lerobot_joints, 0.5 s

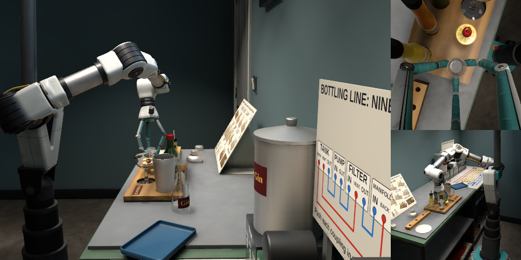R joints 122 -18 -112 76 -63 88 96, 401 191 90, 8 -32 -94, -97 19 -15, 32, tips 0 -22 198, 20 13 199, -18 10 198. Torso joints 291. Base. Camera 615 -1276 481, -2 98 -19, 100 2 -2
{"j1.pos": 121.8, "j2.pos": -17.8, "j3.pos": -112.0, "j4.pos": 76.1, "j5.pos": -62.8, "j6.pos": 87.8, "j7.pos": 96.3, "grip.pos": 18, "thumb_x.pos": 0.0, "thumb_y.pos": -22.1, "thumb_z.pos": 198.1, "index_x.pos": 20.5, "index_y.pos": 13.0, "index_z.pos": 198.9, "middle_x.pos": -18.4, "middle_y.pos": 10.3, "middle_z.pos": 198.3, "t1.pos": 290.6, "forward.pos": 0.0, "left.pos": 0.0, "turn_left.pos": 0.0}

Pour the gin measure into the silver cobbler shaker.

{"j1.pos": 121.6, "j2.pos": -17.7, "j3.pos": -112.1, "j4.pos": 76.5, "j5.pos": -63.0, "j6.pos": 87.4, "j7.pos": 96.4, "grip.pos": 10, "thumb_x.pos": 0.0, "thumb_y.pos": -1.7, "thumb_z.pos": 192.1, "index_x.pos": -5.5, "index_y.pos": -5.0, "index_z.pos": 187.9, "middle_x.pos": 7.6, "middle_y.pos": -2.7, "middle_z.pos": 188.3, "t1.pos": 290.7, "forward.pos": 0.0, "left.pos": 0.2, "turn_left.pos": 0.0}
